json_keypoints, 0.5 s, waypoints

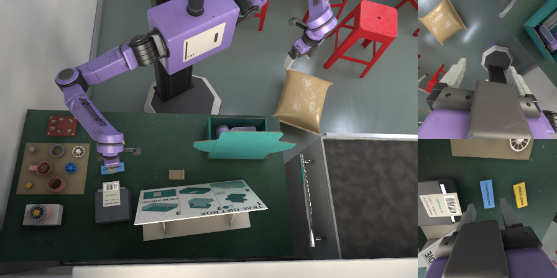R 369 -558 99, -6 -18 -98, -95 31 0, 58. L 424 232 281, 0 0 -100, 0 -100 0, 94. Base. Camera 761 -509 1214, -24 27 -93, 54 84 11
{"right": {"points": [376.4, -536.9, 217.3, 406.0, -570.4, 99.4, 332.1, -546.1, 99.6]}, "left": {"points": [424.4, 232.3, 400.9, 424.3, 175.2, 280.9, 424.5, 289.2, 280.8]}, "base": [0.0, 0.0, 0.000]}

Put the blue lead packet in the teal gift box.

{"right": {"points": [374.6, -542.1, 135.7, 403.4, -576.5, 17.8, 330.3, -550.0, 17.9]}, "left": {"points": [424.5, 232.7, 400.7, 424.5, 175.5, 280.8, 424.6, 289.5, 280.7]}}
